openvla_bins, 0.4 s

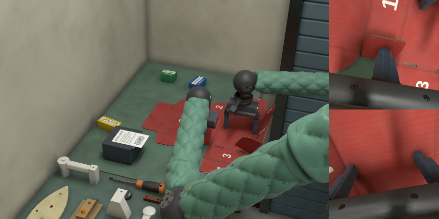R 294 73 1867, 0 84 55, -94 -18 28, 100. L 145 82 1792, 14 57 81, 94 19 -30, 0. Camera 1902, 0 -84 -55

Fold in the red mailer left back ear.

127 127 127 128 127 128 234 133 112 134 115 124 131 0
